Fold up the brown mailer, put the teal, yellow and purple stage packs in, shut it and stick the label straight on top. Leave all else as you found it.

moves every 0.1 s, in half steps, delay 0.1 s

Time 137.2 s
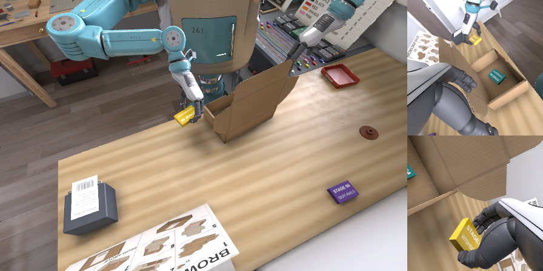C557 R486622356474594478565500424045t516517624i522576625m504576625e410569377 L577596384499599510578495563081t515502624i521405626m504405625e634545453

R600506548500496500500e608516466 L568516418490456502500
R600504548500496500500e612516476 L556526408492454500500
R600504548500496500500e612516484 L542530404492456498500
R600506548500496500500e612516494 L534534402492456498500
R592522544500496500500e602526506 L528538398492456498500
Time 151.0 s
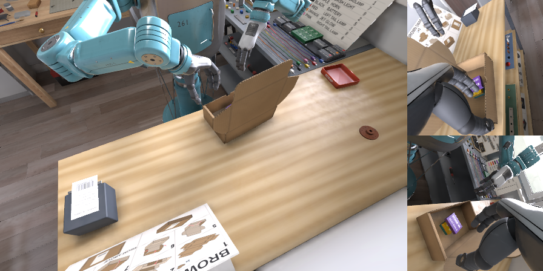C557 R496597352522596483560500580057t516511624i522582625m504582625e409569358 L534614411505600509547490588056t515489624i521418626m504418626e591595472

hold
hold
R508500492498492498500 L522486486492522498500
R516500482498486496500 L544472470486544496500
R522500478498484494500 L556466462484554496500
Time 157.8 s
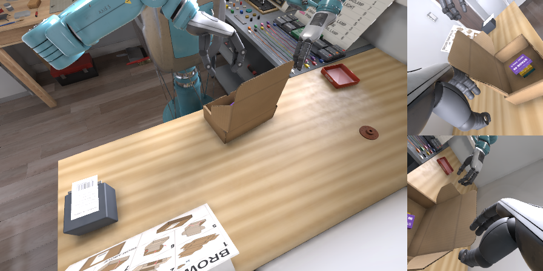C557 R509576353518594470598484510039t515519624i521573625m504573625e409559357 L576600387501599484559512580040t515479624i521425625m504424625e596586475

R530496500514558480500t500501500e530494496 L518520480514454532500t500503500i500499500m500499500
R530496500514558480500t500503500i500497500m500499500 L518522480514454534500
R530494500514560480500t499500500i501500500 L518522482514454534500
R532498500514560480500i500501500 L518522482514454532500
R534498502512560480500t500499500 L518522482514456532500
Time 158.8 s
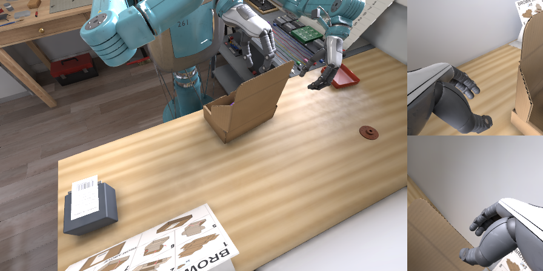C557 R532577356519594472555466424037t515521624i521573625m504573625e441558358 L583611378451587489475498597046t515484624i521423626m504423625e593592474

hold
hold
R502520494t500503500i500497500m500498500
R506540488t500505500i500495500m500496500
R506542488m500496500
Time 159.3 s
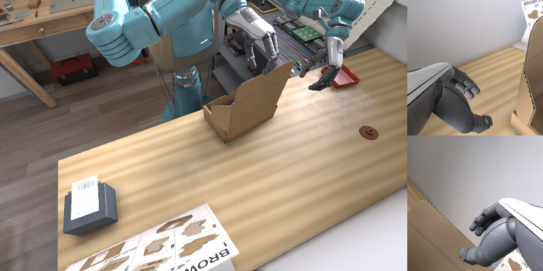C557 R533580356520594472554466424034t515522624i521571625m504572625e444559359 L584612377450586489473497596046t515484624i521423626m504423625e593592475

R506532490t500504500i500495500m500496500
R504522494t500504500i500495500m500496500
R502514496t500504500i500495500m500496500
Rt500504500i500495500m500496500
Rt500504500i500495500m500496500
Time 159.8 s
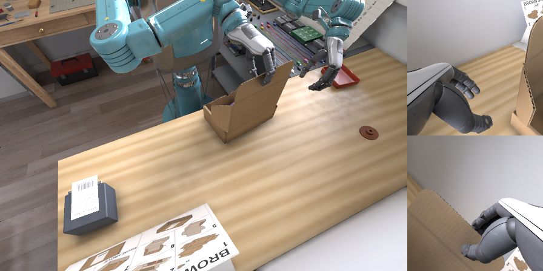C557 R534587354520594472554466424021t516529624i521564625m504566625e444564359 L583611377450586489473497596046t515484624i521423626m504423625e593592475

Rt499504500i500495500m500496500
Rt499504500i500495500m500495500
Rt500504500i500495500m500495500
Rt500504500i500495500m500495500
Rt500504500i500494500m500495500
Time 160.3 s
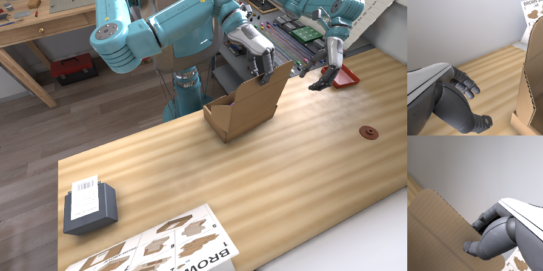C557 R534587354520594472554465424007t515535624i521556626m505558625e444564359 L584611377450586489473497596046t515484624i521423626m504423625e593592475

Rt500504500i500495500m500495500
Rt500505500m500495500
Rt500500499i500499499m500495500
Rt501507497i500493497m500500499
R498502504t501512495i499490496m500499498
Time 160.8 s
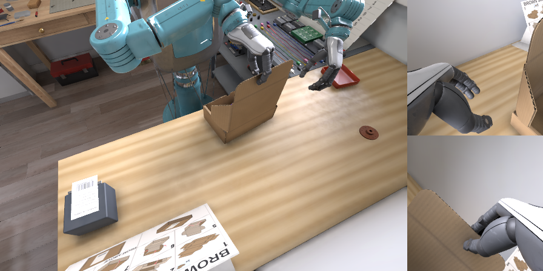C557 R534587354520594472554466424002t515536625i521553626m505552626e444564359 L583611377450586489473497596046t515484624i521423626m504423625e593592475

R486502526492500494500t502517494i499488495m500498497
R472504546484500488500e490508498
R472510546478500484500m500498499e490512498
R480518532474500482500t501514495
R486526522466500478500 L500500500
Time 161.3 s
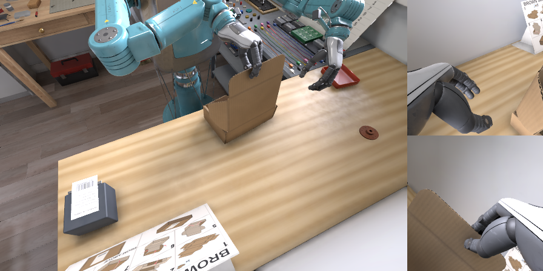C557 R529588362530585458549448430000t515539624i521552626m504553624e441567358 L583611377450586489473498596046t515484624i521423626m504423625e593592475

R490534514458500474500
R496544506458500472500e502544508
R502554498458500472500t501511497m500495498e506544510
R506560490460500474500t501510497m500495498e510548512
R508564484462500476500e510552516
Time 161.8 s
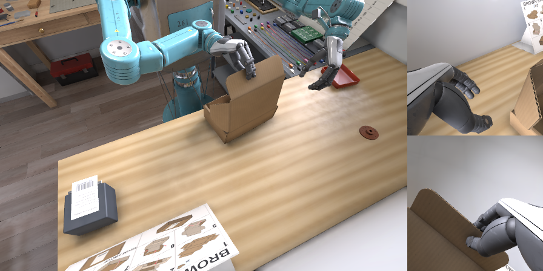C557 R528593363548556433532417454000t515543622i521556627m504556625e442574360 L583611378450586488473498596046t515484624i521423626m504423625e593592475

R510560482466500478500e506560520
R508554486468500480500t502512495m500495498e502564524
R508552488474500484500e500564524
R508548488482500490500e496556522
R506536490492500496500
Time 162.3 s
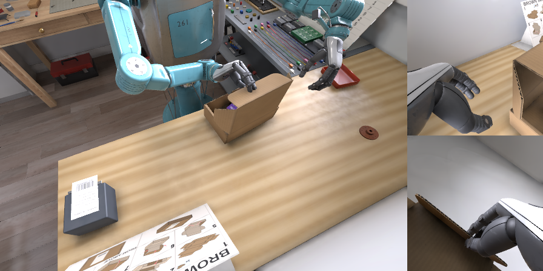C557 R531604359557521420511402483003t515541623i522557627m504559626e443592365 L583612377450586489473497596046t515484624i521423626m504423625e593593475

R504526494
R502522496m501490496
hold
hold
hold
R498506504518500516500t500506498i499491498m500495499
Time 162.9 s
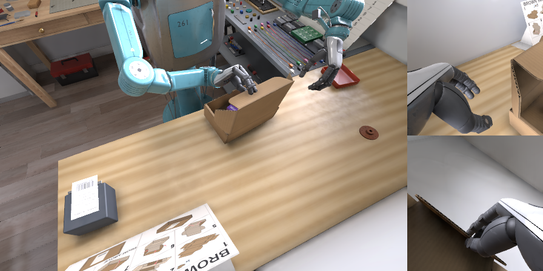C557 R531605359557518420509402485003t516541623i522558627m504560626e443593366 L583611377450586489473498596046t515484624i521423626m504423625e593593475

R496492508532500526500t499500500i499500500m500499500
R494474512538500530500t500499500i500500499m500501500
R494460512538500530500t500498500i500500499m500501499e488458480
R494450512538500528500t500498499i501504500m500502499e496452482
R492448516538500526500t500498500i500504500m500503500e504456486
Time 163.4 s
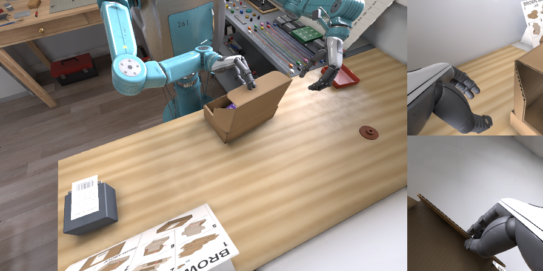C557 R529598362550549429529413460006t515538624i521558627m504561626e440585362 L583611377450586489473498596046t515484624i521423626m504423625e593592475

R484450530536500526500t500491501i500512499m500507500e512462490
R474456534536498524500t500485501i500515499m500511500
R450478494538492518500t500481501i500518498m500515499
R428504444544488512500i500513498m500511499
R416518418548484508500i500507499m500505499e328478492
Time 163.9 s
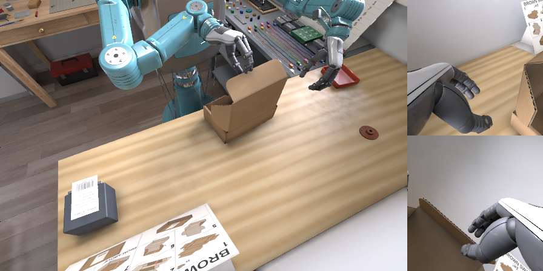C557 R520590365539579453547439436037t515522625i521574626m504575626e428578358 L584611377450586488473498596046t515484624i521423626m504423625e593593475

R418520416548484506500e328466510
R422524416548484506500t500498500e350464526
R430534414552482506500
R452550408556482506500i500499500
R476562404558482506500
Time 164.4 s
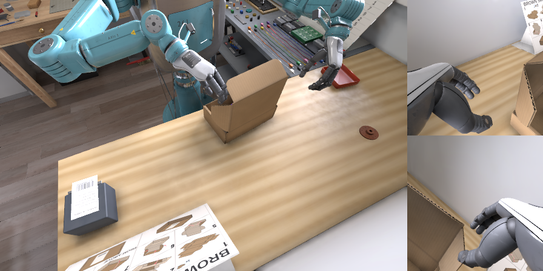C557 R501597346537593494559472425046t515517625i521578626m504578625e396571362 L583611377450586488473498596046t515484624i521423626m504423625e593592475

R492570410556482506500
R500570418550484504500
R502550446534488502500
R502520478
R500504498
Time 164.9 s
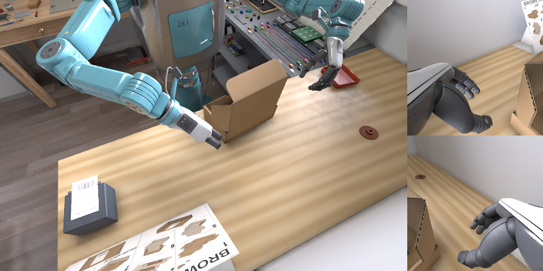C557 R498613326530586541571509430046t515516625i521577626m504578625e404574360 L583612377450586489473497596046t515484624i521423626m504423625e593592475

hold
hold
hold
hold
R500502500
hold
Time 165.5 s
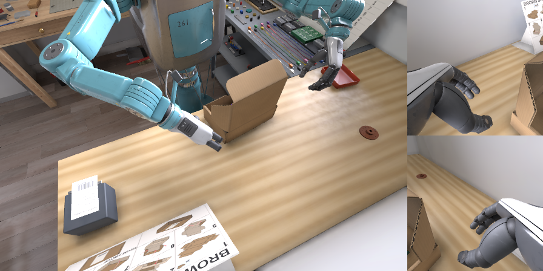C557 R498613326530586542571509430046t515516625i521577626m504578625e404575360 L583611377450586489473497596046t515484624i521423626m504423625e593592475

hold
hold
R530490536494500494500 L458498488
R556484568488500490500 L420498480498500498500
R546488570490500492500 L420498488
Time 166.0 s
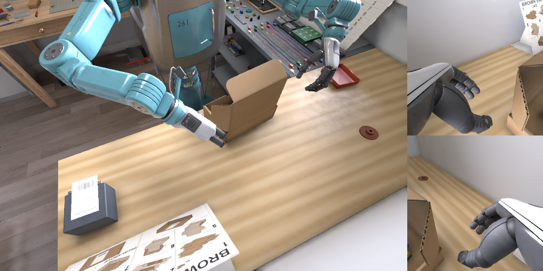C557 R504612333533586538571504430046t515516625i521577626m504578625e404575360 L575611375451586488473498596046t515484624i521423626m504423625e592594473

R524494554 L444500502
R518498544 L454500506
R520500538e508496496 L456502502
R526500532 L458500494
R530500526 L462500488498500500500
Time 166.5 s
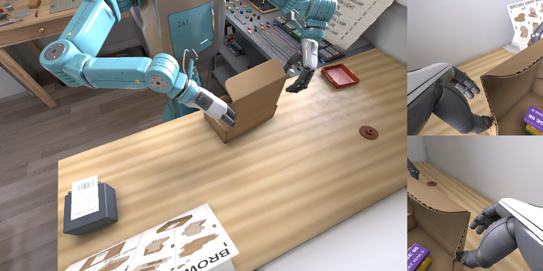C557 R510611344534587536571501430046t514516625i521577626m504578625e404575360 L563611375451586488473499596046t514484624i521423626m504423625e591596472

R522502524494500496500 L468500492492500496500
R510504526484500490500t502501499 L472504504484500492500t502499500
R492510536470500482500 L472510524470500482500
R480518548458500476500 L470518540456500474500t503499501
R476522552450500470500t502501500e440568544 L470524548450500472500
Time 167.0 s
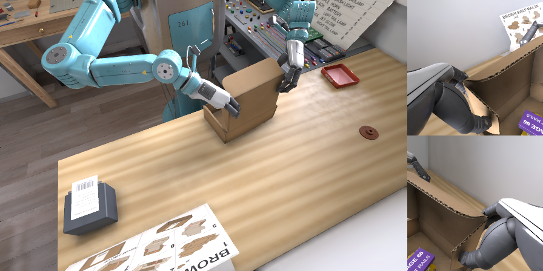C557 R512613352545588518570478432046t514516624i521577626m504578625e400580363 L555613377463587469475522594046t514484624i521423626m504423625e589603480

R474528550450500468500t503500500e444586558 L470528548448500472500
R476534544450500470500e450588566 L472534542450500470500
R478538540450500470500t502500501e458586574 L476538538450500472500t502499500
R482540534454500472500 L480540534452500474500
R486542530458500474500 L482542530456500474500
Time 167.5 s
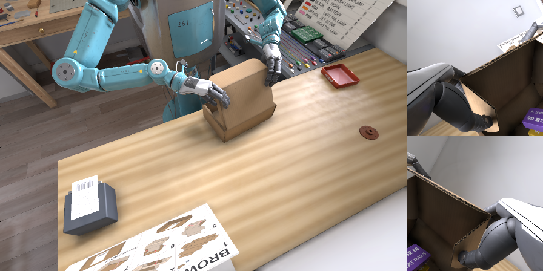C557 R507619362566574484559437450047t515516624i521578626m504577625e389597376 L549620386481573435485564576046t515484625i521422626m504423625e580614501

R488540522464502478500 L486540522464498478500t502500499i500502499
R490534514472502484500i500499499 L490534514474498484500t502500499
R488524504480502490500 L502526512484500488500
R482518494488502496500 L514518514490500492500i501502500
R482512490t501501500i500498500 L514512512i501503500
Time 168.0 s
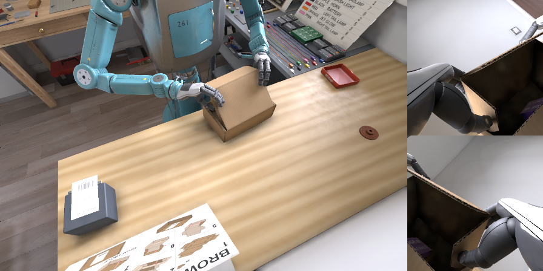C557 R503626365576556466548417470047t516516625i521578625m504577625e384617402 L548627391492556417497583556047t516484624i521421625m504423625e560625516

R490506494 L506512508498498500500
R490502494e494500508 L502512504t500497500i499503500m500501500
R482502488e490498512 L500514504t500493500i499505500m500502500
R482500488e490498512 L500512502t500492499i499507499m500503499
Rt499500500e494500506 Lt500495500i499507500
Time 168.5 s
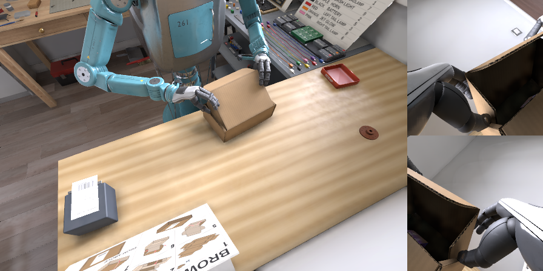C557 R500627363576556466548417470046t516516625i521576625m504577625e382617405 L549629393493555417497584555043t516480624i521420625m504423625e558625517

R498500498i500501500e498500502 L502506498t500498500i500506500m500502500
Lt500501500i500504500
Lt500503500i500503499m500500501
Rt500499500 Lt500504500i500502499m500499500
R506480500504502502500t500494500i500506500m500506500e492466448 Li500502500
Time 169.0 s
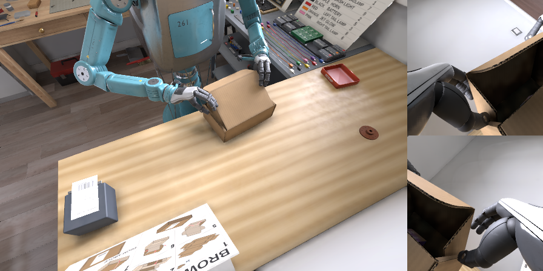C557 R499627362576556466548417470046t515517625i521577625m504577625e382617405 L549629393493555417497584555040t515478623i521421625m504425625e557625517

R502460494510510512500t500488500i500512500m500512500e486422392 Lt500504501
R494454488516516522500t500485500i500515500m500515500e492408388 Li500502500
R490456488518518528500 Lt500504501
R498450494522518530500
R510444500528516534500
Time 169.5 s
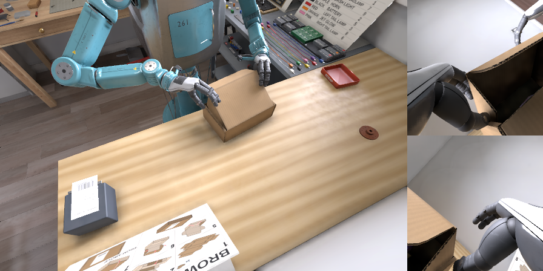C557 R498615360559573466556432452077t515501625i521592625m504593625e383599382 L549629393493555417497583555040t515478624i522421625m504424625e557625517

R516440506532514538500
R524440516530514538500e604466422 Lt500505500i500501500
R540444538522522532500e654482428
R556448560514528528500e700494450
R566458574512526524500e712492478
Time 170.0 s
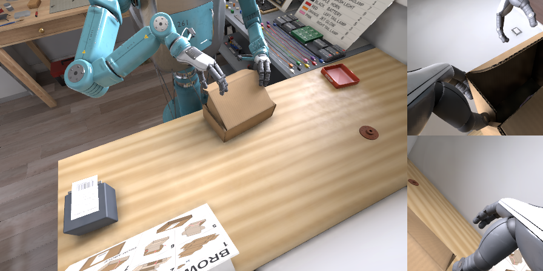C557 R504602366532592476562461432078t515500625i521593625m504593625e405593366 L549629393493555417497583555041t515478623i522421625m504424625e557625517

R570474578512520522500e690466496 Lt500505501
R570504578512514518500e646436500
R566530570508510512500e606428504
R556558560504504506500e574448510
R546570546e550472512
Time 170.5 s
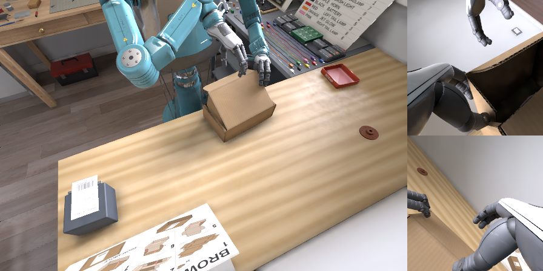C557 R521603386513597481556477421078t515500625i521593625m504593625e449582364 L549629393493555417497583555041t515478624i522421625m504424625e557625517

R526548524502500500500e526488508
R508516508
hold
hold
hold
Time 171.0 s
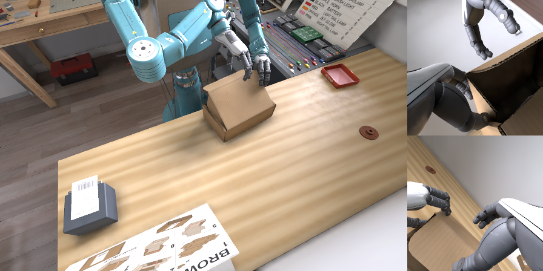C557 R525611391513598482556478420078t515500625i521593625m504593625e456578366 L549629393493555417497583555041t515478624i522421625m504424625e557625517

R500502500 L500506498
R500516500 L500514498
R500532500 L500522498
R502538494 L500522498
R504536490
R508532486
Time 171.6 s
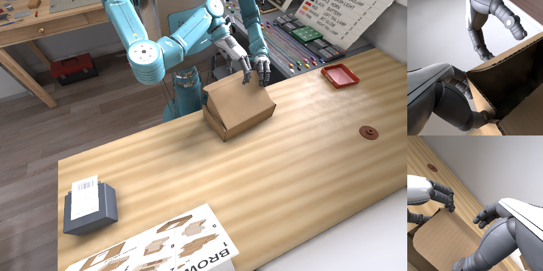C557 R525617391513598482556478420078t515500625i521593625m504593625e455582366 L549630393493554416497584555038t515474623i522419625m504423625e556625518

R510530484
R512526480496500498500
R512524478494500496500t500501500e492500496
R512520476
R512516474500500498500
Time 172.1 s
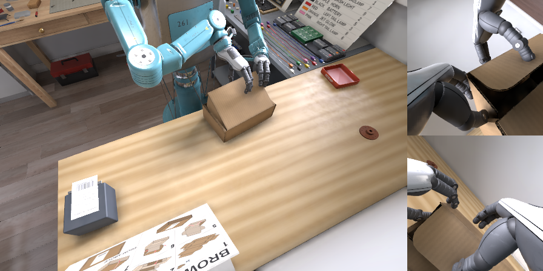C557 R528624387514597480556476421080t515499624i521593625m504593625e453584366 L549630393493555417497584555036t515473623i522420625m504423625e557625518

R512514476504500502500t500503500
R512510480t499504500
R508506488502500502500t499505500
Rt500506501
Rt501506501
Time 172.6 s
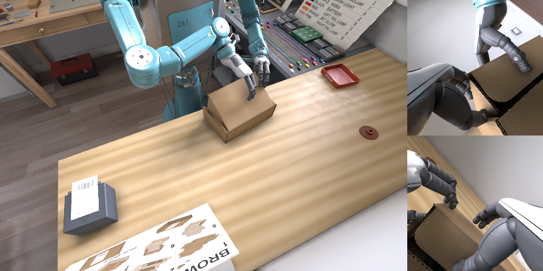C557 R530626382513598482557478420081t514498624i521593625m504593625e452584366 L549630393493555416497584555035t516472623i522420625m504424625e556626517

hold
R502502498502498500500t501507501
R502512498508496504500
R500520498514494510500t501507501
R498518500512496508500
R494516504506500504500 Lt499508502i499504500m500502500
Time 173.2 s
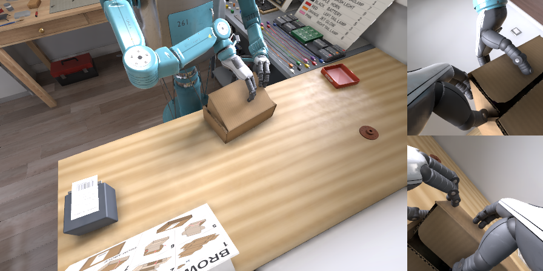C557 R530628382509599489560486421079t515500624i521593625m504594625e451584365 L549630393493554416497584555035t516472623i522421625m504424625e556626517

R492520510504500504500
R490518510506500506500i500498501m500497501 Lt499511502i500501500m500499500
R482502504512500510500m500495501 Lt499515501
R474490498516500512500i500495501m500493501 Lt499517501
R478494502516500512500m499497501e488486490 Lt499520501
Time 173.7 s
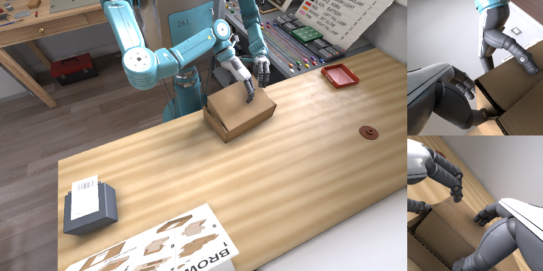C557 R528629384506600492560490421082t516502625i522597625m505599625e450585365 L549631393493555417497584555033t516471623i521423625m504424625e556626517

R486504508512500510500t500505500i499492501m500496500 L504508500t499521502
R492512510512500510500t499496499i499498500m499495500 L518488510t499523502
R494514508514500512500m500493500 L534468522t498524501
R498516506514500512500m500494500 L546460534t497521500
R498516504514500510500t500497500m500494500 L550456538t499501500
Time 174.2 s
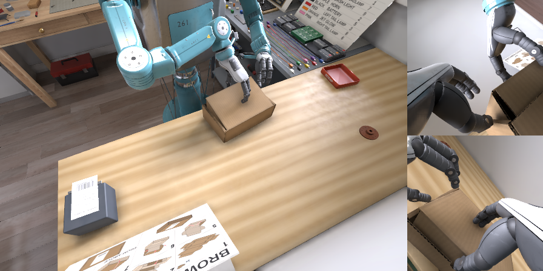C557 R525629385498600503560503420076t515503624i521593625m504596625e448583364 L552627395493555417497583556052t516490625i521423625m504423625e560623520

R498514504512498508500m500494500 L550454540t500490500
R498514504510498508500m500494501 L546458536t501487500
R498514504 L528474522
R498514504i501500500
Rm500498501 Lt500498500
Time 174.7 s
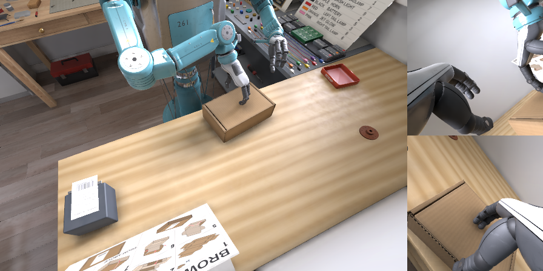C557 R524632385492599511560513421077t515500624i521593625m504591625e448584364 L563617404493555417497583556048t515486624i521423625m504423625e570612529

Rm500499500
Rm500500501
Rm500501500
R496502502t500503500i500496500m500496500 L502500498500502500500t500498500i500503500m500502500
R482470494500502502500t500509500i500491500m500491500 L502500494502506498500t500496500i500505500m500505500
R464440484496502500500t500512500i500487500m500488500 L500500490504510496500t500496500
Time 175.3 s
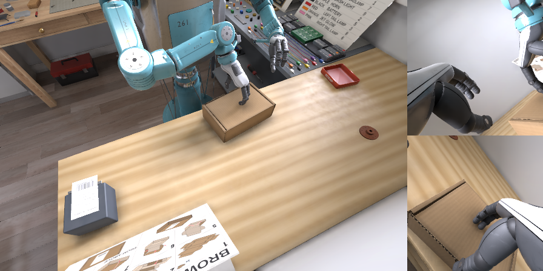C557 R524632386492599511560513421076t515501624i521593625m504591625e448585364 L564616404492555417497583555045t515484624i521423625m504423625e570612529

R436446472492504494500t500512500i500487500m500488500e440470474 L498500490506512496500t500496500i500505500m500505500
R412476462488506494500t500511500i500487500m500488500e410482474 L500500490506512496500t500496500i500505500m500505500
R400492456486506494500t500510500i500488500m500488500e392490480 L500500488506512496500t500496500i500505500m500505500
R398496456486506492500t500510500i500489500m500495500e384492490 L502500488506512498500t500496500i500505500m500505500
R398498458486506492500t500510500i500495500m500495500e378492500 L502500488506512498500t500496500i500505500m500505500
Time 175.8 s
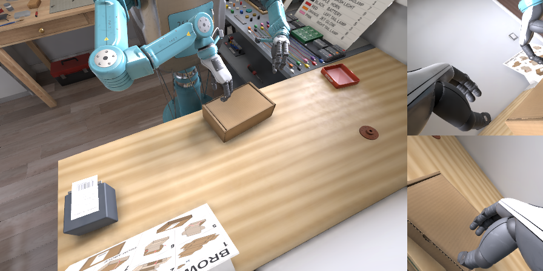C557 R506623377497600502557503418041t515517624i521573625m504572625e430579359 L563617401486559421506581559031t515478624i521431625m504431625e580604525

R398498456486506496500t500501500i499500500m500499500e376486510 L502500488506512496500t500496500i500505500m500505500
R400496454494506502500t500504499i500496499m500495499e380476520 L500500488506514496500t500496500i500505500m500505500
R400496452506506508500t500501500i500498500m500498500e382466530 L500502488506514496500t499496500i500505500m500505500
R400498450512504506500t500504500m500499500 L500502488506512496500t499496500i500505500m500505500
R400496450512500500500t501513497i500493498m500497499 L502502490506512496500t500496500i500505500m500505500
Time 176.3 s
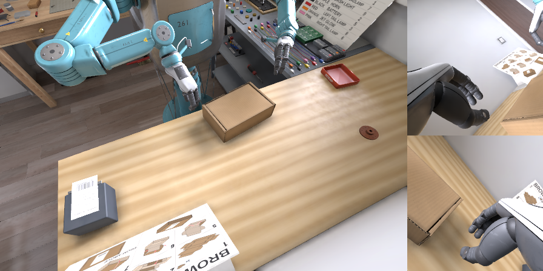C557 R476622363498600497552498415026t515525624i521566625m504566625e390572365 L563617398478564427517577562017t515472624i521439625m504439625e591594517

R396498452508494488500t500501500i500501500m500500501 L500500490506512498500t500496500i500505500m500505500
R394498454498492476500t500507498i500495499m500497499 L502500488508512496500t500495500i500505500m500505500
R392496454482496470500t499495502i500504502m500502501 L500500488506512496500t500495500i500506500m500505500
R394494456468502470500i500502501m500501500 L502500488506512496500t500495500i500505500m500505500
R396496460462510480500e438458616 L500502488506514498500t500495500
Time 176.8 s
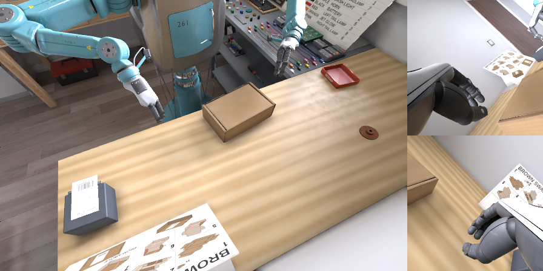C557 R449621350515599492554485417019t515530624i521564625m504565625e357558396 L563617395473569433526572564003t515465624i521447626m504447625e597585510

R398498462460518490500t500498500 L502502488506512496500t500495500
R400498460464524496500 L500502488506512496500t500495500
R402498460470526500500 L500500488506512496500t500495500
R402498456476520500500 L500500488506512496500t500496499i499503499m500501500
R400496454482510496500 L502502488508512496500t501489496i499508497m500504498
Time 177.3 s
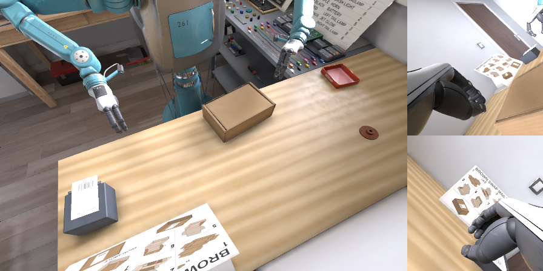C557 R425620340518591461539458418024t515527624i521566626m504566625e351556413 L563618393468573440535568564000t515460625i521449626m504450625e599581504

R398496454484506494500 L500502488508514498500i499509496
R398498454484506492500 L500500488506514498500t501496498i500504498m500501499
R398498456484506492500 L500500488506512496500t501498499i500503499
R404498460486506492500 L500500488506510496500t501498499i500502499
R440500474 L500500494504508498500
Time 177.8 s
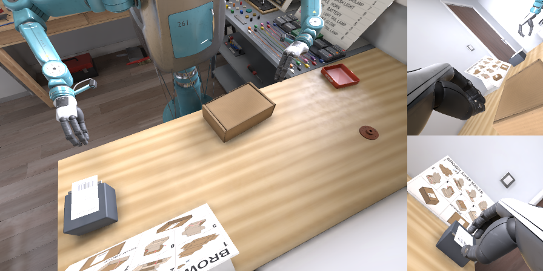C557 R398619327520582446530443424024t515527624i521566626m504566625e349567430 L563618390464578448544563564000t515459624i522449625m504451624e601577496

hold
R500500500498502500500
hold
hold
hold
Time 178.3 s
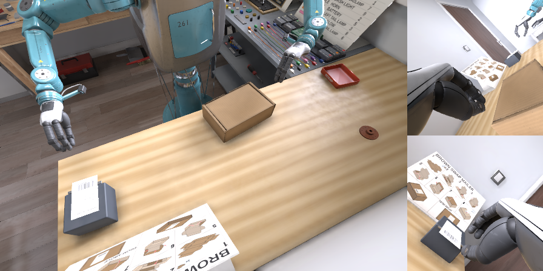C557 R390619323520579443527439425024t515527624i521566626m504566625e350574433 L563618389463579451547562563000t515459624i522449625m504451624e601576494

hold
hold
Re498486494 Le500498500
hold
hold
Re498486496
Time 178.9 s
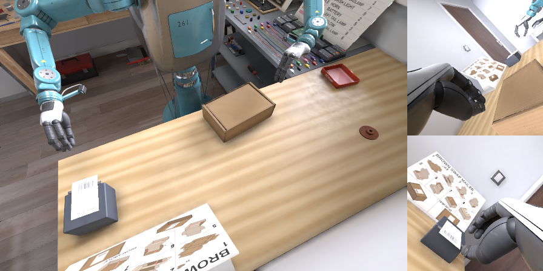C557 R390619323520579443527439425024t515527624i521566626m504566625e349572432 L563618389463579451547562563000t515459624i522449625m504451624e601576494

hold
Re498484492
hold
Re498472484
Re498464480
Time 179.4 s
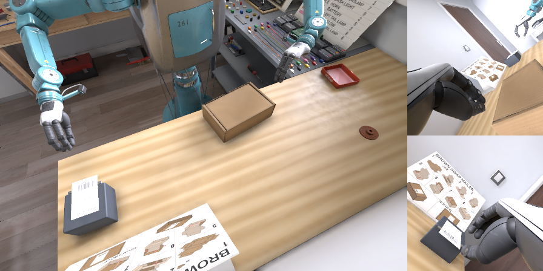C557 R390619323520579443527439425024t515527624i521566626m504566625e349567430 L563618389463579451547562563000t515459624i522449625m504451624e601576494

Re498460480
Re500460476
R498500500e502456472
Re504460472
Re506460472
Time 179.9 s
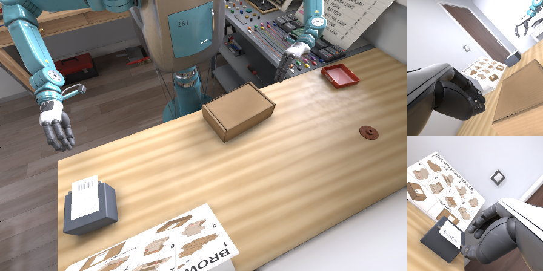C557 R390619323520579443527439425024t515527624i521566626m504566625e349558425 L563618389463579451547562563000t515459624i522449625m504451624e601576494

Re506460474
Re508462472
Re510464470
Re512466470
Re512468470
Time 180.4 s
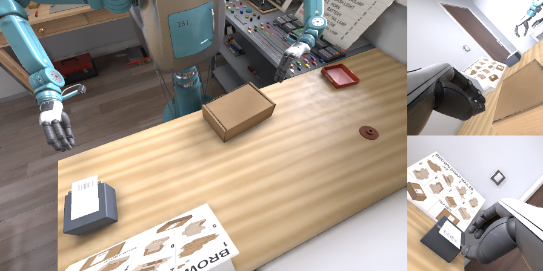C557 R390619323520579443527439425024t515527624i521566626m504566625e351548417 L563618389463579451547562563000t515459624i522449625m504451624e601576494

Re514470470
Re514470472 Li499503499
Re516472470
Re518474468
R504510494494500498500e514496464
